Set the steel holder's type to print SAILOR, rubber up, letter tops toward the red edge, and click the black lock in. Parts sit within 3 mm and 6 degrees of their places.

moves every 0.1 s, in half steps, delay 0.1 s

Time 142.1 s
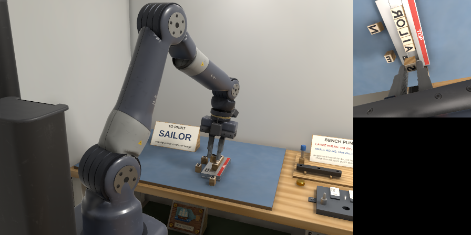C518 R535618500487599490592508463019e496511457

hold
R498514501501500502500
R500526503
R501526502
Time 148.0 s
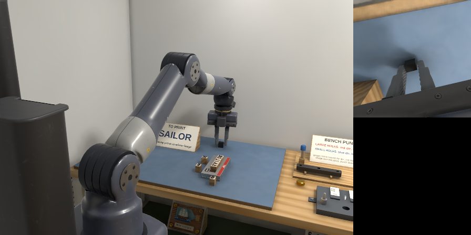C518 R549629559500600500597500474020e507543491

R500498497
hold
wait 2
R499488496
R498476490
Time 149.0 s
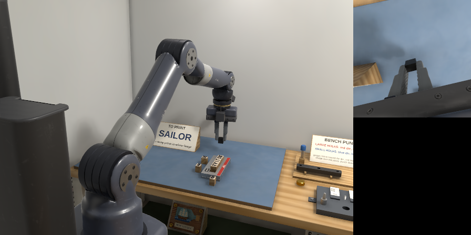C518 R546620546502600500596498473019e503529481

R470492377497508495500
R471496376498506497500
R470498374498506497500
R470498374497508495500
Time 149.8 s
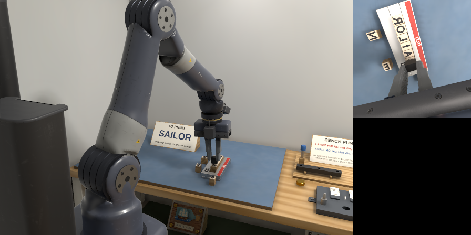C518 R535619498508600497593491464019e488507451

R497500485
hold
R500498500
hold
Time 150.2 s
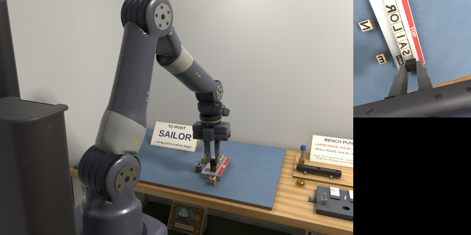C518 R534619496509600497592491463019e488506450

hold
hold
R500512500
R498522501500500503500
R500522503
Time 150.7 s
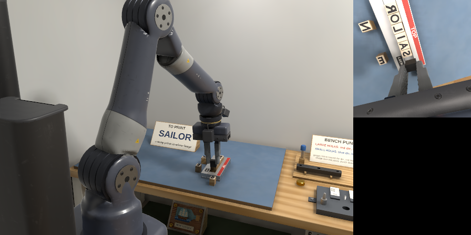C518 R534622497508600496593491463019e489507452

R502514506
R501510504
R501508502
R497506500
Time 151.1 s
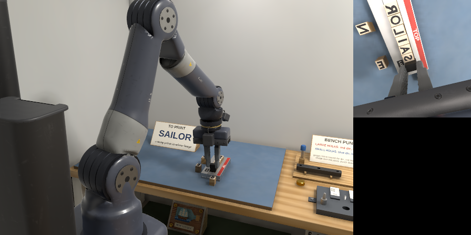C518 R535624498508600496593492463019e491508454

R496504501
R496502501
R497502500
R499504498503500505500
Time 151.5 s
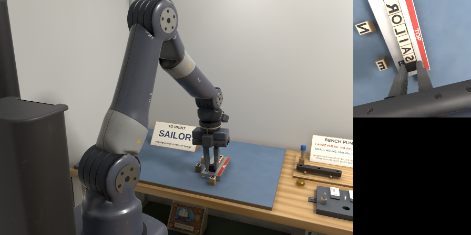C518 R534625498508600496592491463019e490508454

R500506497504500509500
R502510496505500511500
R503510498504500509500
hold
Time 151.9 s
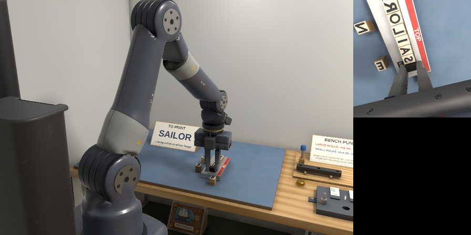C518 R534627498500600500593499463019e493509454

hold
hold
R500506500
R500510500
R500516500
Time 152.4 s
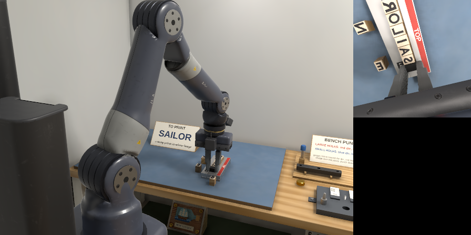C518 R534627498500600500593500463019e494509455

R500520497
R502526499
R502530499
R502530499
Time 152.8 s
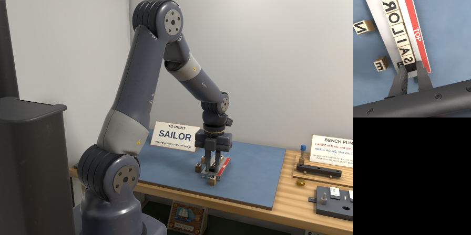C518 R534628498500600501593500463019e494509455

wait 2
R500518500
R499508498
R499502498
R500498500
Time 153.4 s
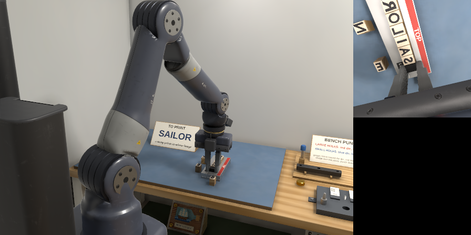C518 R534628498501600501593500463019e493509454

hold
hold
R500498500498500501515
hold
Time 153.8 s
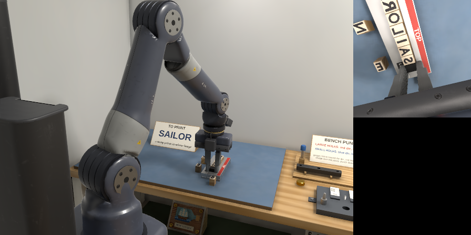C518 R534628498500600500593500463020e494509455

R500498497
hold
R499494498
R499486498
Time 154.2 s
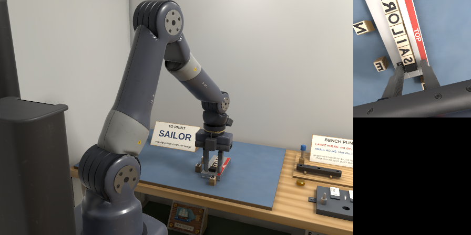C518 R534627498500600500593500463034e493509454

R511464495500500500540
R532434487502500499540
R551412479501500502540
R565408474501500502540
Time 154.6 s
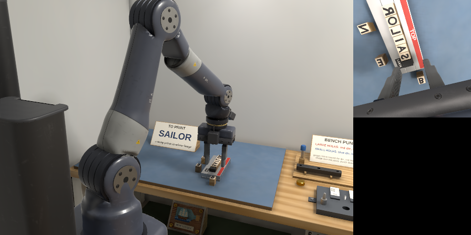C518 R539617496500600500593500463052e491506448

R556426478500500500540
R530454487499500498540
R511476495499500498536
hold
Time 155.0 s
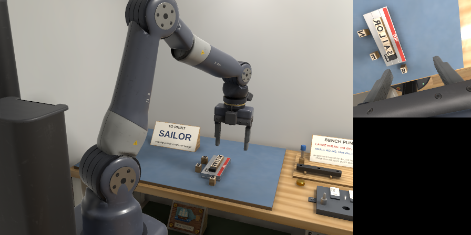C518 R548603492500600500593500463088e490505445

hold
hold
hold
hold
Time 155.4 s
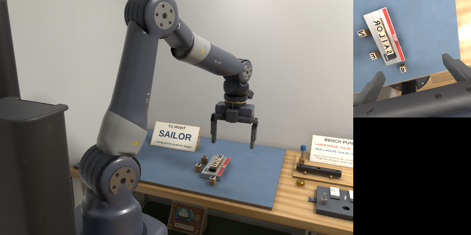C518 R548602492500600500593500463110e490505445

hold
hold
hold
hold
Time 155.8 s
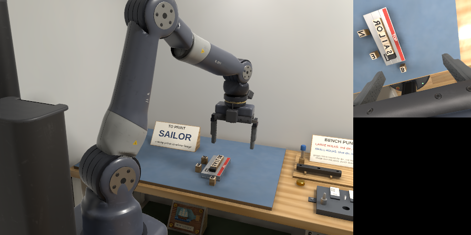C518 R548602492500600500593500463110e490505445

hold
hold
hold
hold
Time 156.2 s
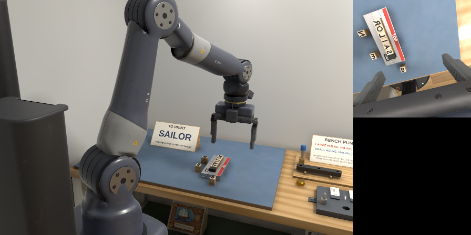C518 R548602492500600500593500463110e490505445

done
